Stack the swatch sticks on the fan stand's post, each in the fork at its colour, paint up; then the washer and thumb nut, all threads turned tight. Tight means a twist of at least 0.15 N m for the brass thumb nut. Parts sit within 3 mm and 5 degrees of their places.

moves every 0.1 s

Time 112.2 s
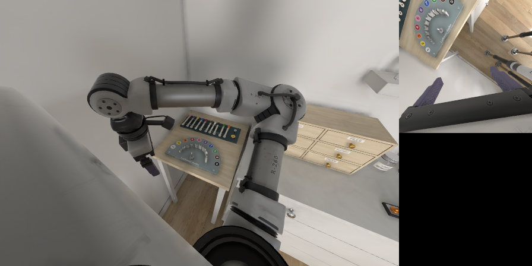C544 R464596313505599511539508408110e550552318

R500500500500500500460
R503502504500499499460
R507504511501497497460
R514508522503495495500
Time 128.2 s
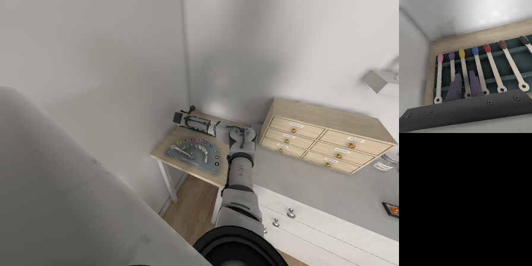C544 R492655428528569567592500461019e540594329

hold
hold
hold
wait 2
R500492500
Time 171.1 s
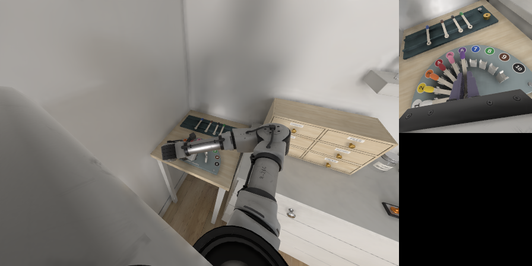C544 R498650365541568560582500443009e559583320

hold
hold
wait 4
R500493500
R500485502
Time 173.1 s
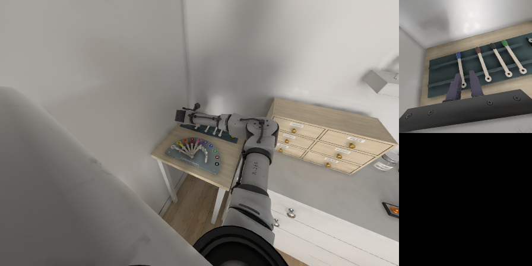C544 R501644417532569565590499456019e550581325

R501511515
R501512508
R499508503
hold
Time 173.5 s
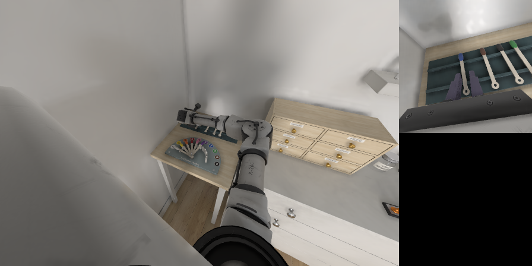C544 R501648421531569566591499458019e548584326

hold
hold
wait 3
R500505504
R499510507
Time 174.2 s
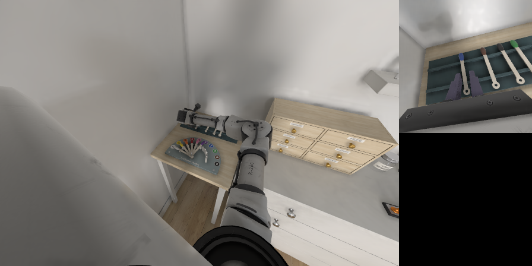C544 R501648422531568566591500458019e548584326

R499513508
R499512507
R500511504e495504502
R499510501
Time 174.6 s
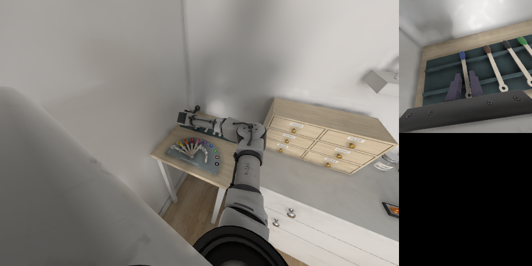C544 R500654424531569566591500458019e545587327

R501506500
hold
hold
R500500500500500500481
hold
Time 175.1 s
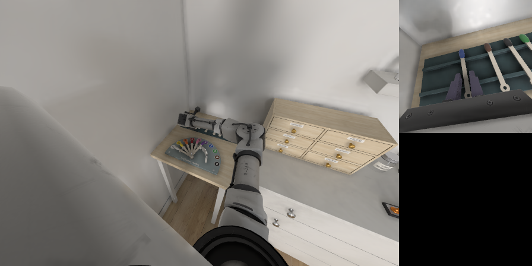C544 R500655424531568566591500458019e545588327

hold
hold
hold
hold
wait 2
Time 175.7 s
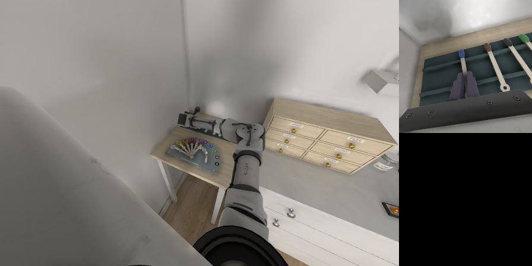C544 R500655424531568566591500458009e545588327

R500493500
R500485499
R500476491500502500500
R500474481500504500500
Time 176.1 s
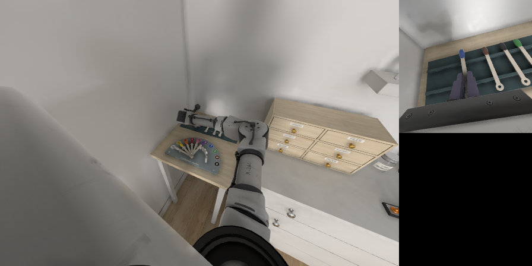C544 R500648422532568565590500456009e546585327

R499477465500508500500e512482494
R500484452500511500500e512485494
R500490443500513500500e511488494
R500494439499514500500
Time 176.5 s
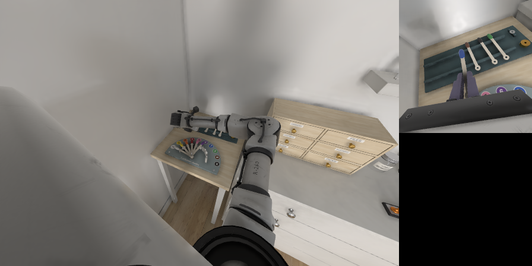C544 R500642402541568561582501443009e552579324

R500497437499515500500
R500497437499515500500
R500497442499514500500e499493500
R499498449500512499500e491475502
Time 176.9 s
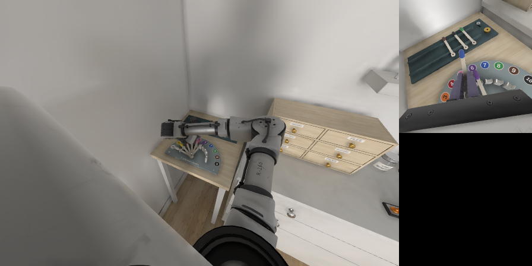C544 R500640378552569551570501429009e554578323

R499499459500510499500e490472502
R499501468499508500500e491477501
R500503476499506500500e490480501
R500504482499504500500e489481501
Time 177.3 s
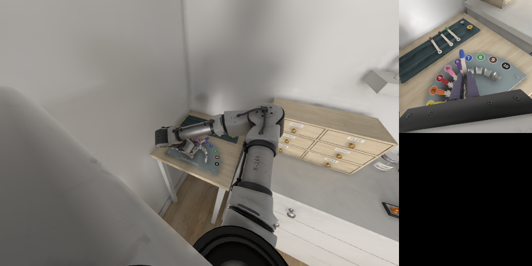C544 R500641365557568546563500422009e549568323

R499506488500503500500e491486501
R500507492e493492501
R500506496e496497501
hold
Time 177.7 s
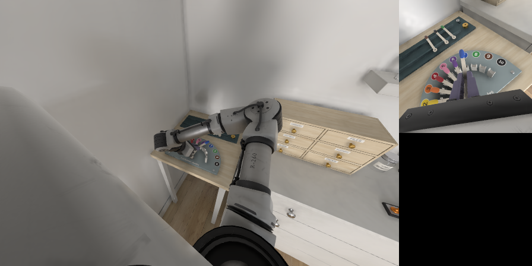C544 R500643363558568545561500421009e547564324

hold
R500500500
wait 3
R500501500
R500503500500501500500
R500504500
R500504500500501500500
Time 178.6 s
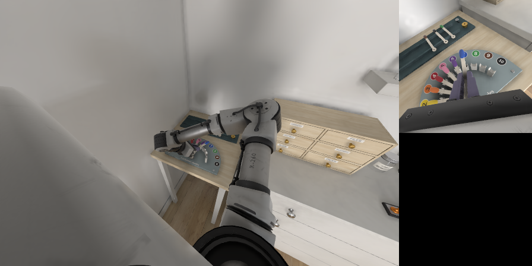C544 R500644363558568544560500420009e546564324

R500504500
R500504500
R500504500
R500504500
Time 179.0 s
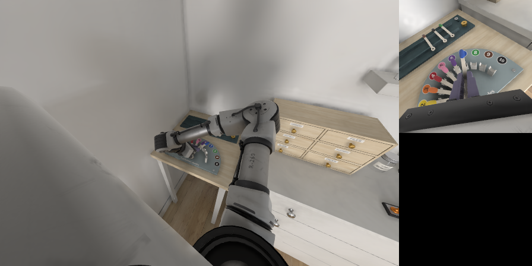C544 R500646363558568544560500420009e546566325

R501505500
R501505501
R500505501
R500505501
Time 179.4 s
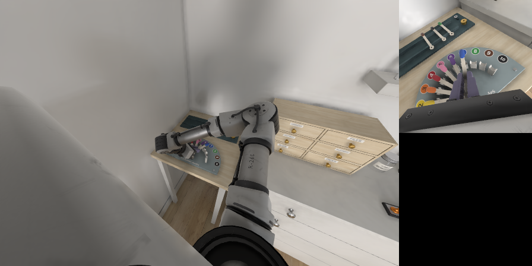C544 R500648363558568544560500420009e546567325

R500505500
R500506500
R500506500
hold
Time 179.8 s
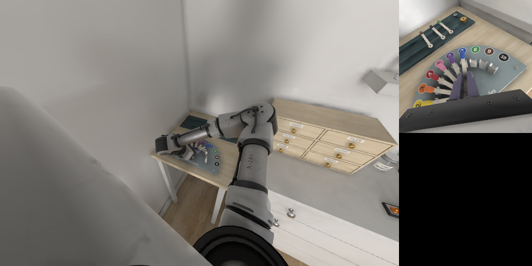C544 R500650363558568544560500420009e546568325

hold
hold
R500500500500500500510
hold
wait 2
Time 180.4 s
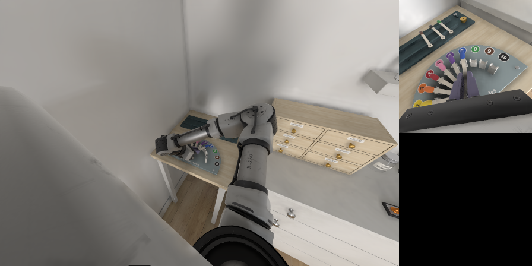C544 R500650363558568544560500420015e546568325

hold
hold
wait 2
R500493500
R502485502
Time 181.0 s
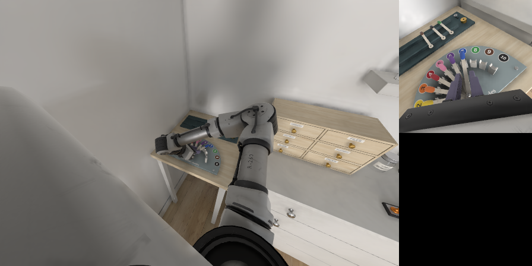C544 R500648363558568544560500420019e546568325

R509481509499497500500
R517483518499493500500e517480487
R528490530500489501500e525482482
R535495538500487501500e532486478
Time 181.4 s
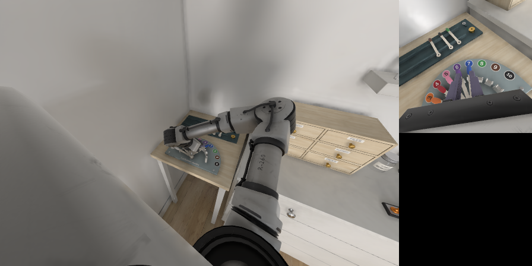C544 R509642372553569550568500427019e553561320

R541499543499485501500e535491476
R542501545499483501500e532494476
R542501546500483501500e537508475
R541501544500484500500e535516477
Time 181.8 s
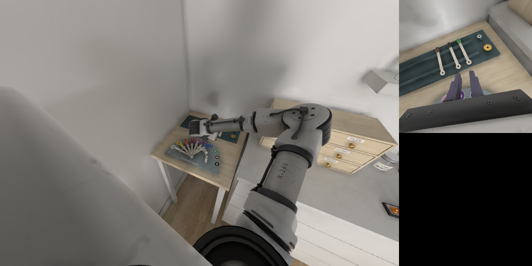C544 R526643390540570559583500444019e567560311

R537503538500486500500e527513481
R529504532500488500500e516506487
R521506524500490501500e510506492
R516508518500493501500
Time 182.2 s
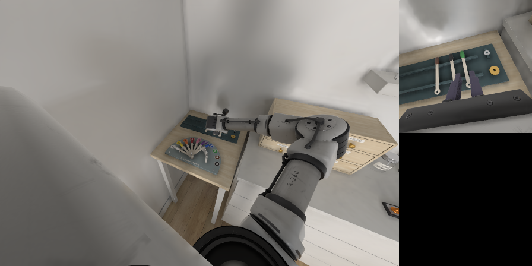C544 R537645402529571564591500458019e574564305

R511511511500496500500
R505511506500498500500
R501507502
R500503500
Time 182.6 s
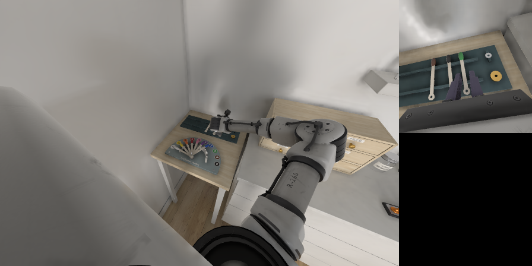C544 R539648404528571565592500461019e575567305

hold
hold
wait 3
R499505504
R499509508
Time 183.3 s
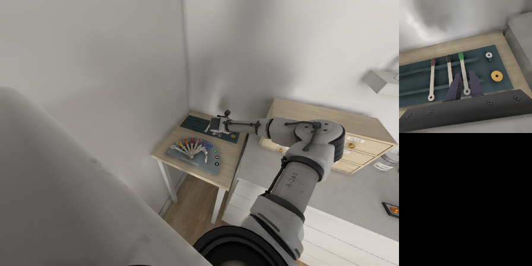C544 R539649405528571565592500461019e575567305

R498513509
R499512507
R499512503
R500509501
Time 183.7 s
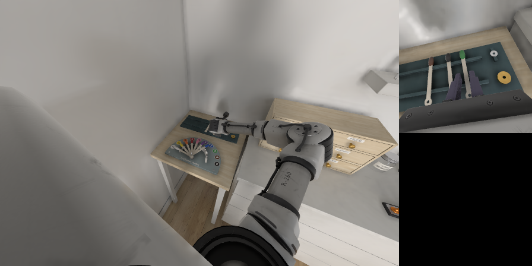C544 R538654408528571565592500461019e574571308

R500506500
hold
hold
R500500500500500500481
hold
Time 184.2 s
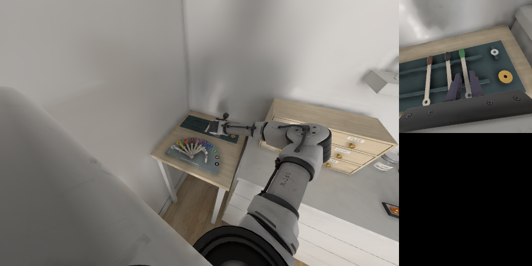C544 R538655408528571565592500461019e574573308

hold
hold
hold
hold
R501493500
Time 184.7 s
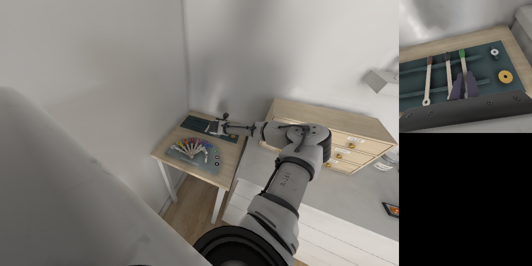C544 R538655408528571565592500461009e574573308

R500485499
R495477493500503500500e498482498
R488475485500507500500
R479477474500513500500
